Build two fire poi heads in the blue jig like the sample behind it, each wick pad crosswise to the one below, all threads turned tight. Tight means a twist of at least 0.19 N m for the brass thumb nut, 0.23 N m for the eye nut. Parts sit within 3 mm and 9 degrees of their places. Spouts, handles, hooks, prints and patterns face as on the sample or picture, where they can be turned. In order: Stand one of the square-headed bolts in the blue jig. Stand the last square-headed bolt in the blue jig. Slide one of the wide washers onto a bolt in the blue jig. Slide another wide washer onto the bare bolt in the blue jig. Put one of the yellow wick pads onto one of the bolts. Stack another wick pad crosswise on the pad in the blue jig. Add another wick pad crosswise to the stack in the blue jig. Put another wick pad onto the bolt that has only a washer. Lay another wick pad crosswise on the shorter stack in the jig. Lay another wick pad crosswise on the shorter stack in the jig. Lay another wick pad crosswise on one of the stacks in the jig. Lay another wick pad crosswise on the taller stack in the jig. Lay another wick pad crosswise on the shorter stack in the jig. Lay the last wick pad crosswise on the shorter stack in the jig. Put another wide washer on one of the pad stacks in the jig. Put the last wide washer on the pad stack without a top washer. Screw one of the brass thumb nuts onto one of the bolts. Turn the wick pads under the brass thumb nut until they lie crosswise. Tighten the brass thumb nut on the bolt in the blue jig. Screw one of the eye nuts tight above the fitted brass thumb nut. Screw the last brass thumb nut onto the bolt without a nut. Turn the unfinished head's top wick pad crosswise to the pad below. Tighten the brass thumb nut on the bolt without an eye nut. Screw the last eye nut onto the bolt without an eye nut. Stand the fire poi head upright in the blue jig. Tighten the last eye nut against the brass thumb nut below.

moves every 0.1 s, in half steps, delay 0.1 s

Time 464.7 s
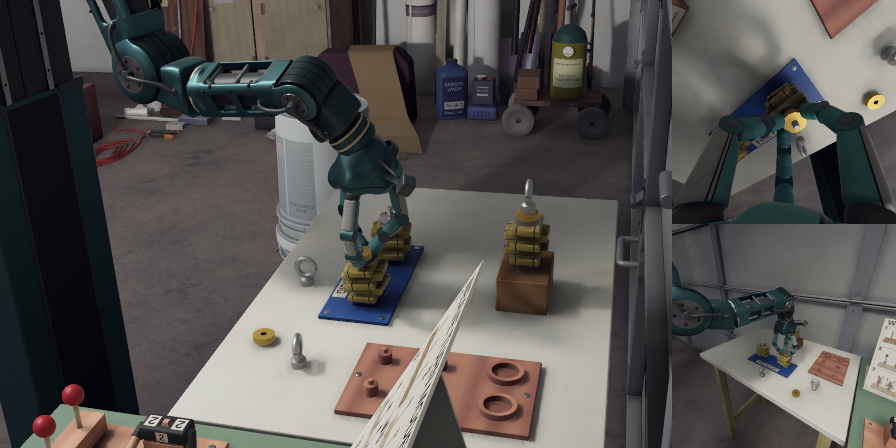C525 R503638533500600500400500493017t500492647i525515653m489506649e430580567

R500502500t502511494i455475464m530494481
Rt502511494i455475463m530494481
Rt502510494i455475463m530495481
Rt502509495i459478471m527495485
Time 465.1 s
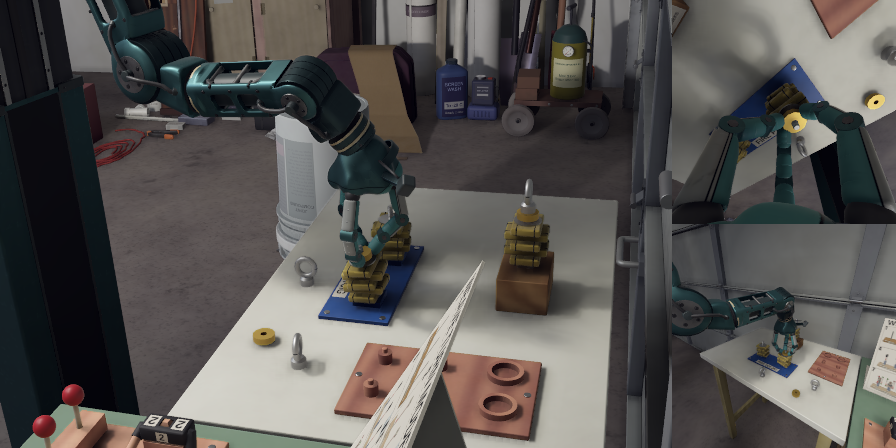C525 R503638533500600500400500493017t500492648i525515653m489506649e430580567

Rt501504498i480489491m511497495
Rt500499500i500500501m500500501
Rt500499500i501500500m499500500
Rt500498500i501500500m499501500
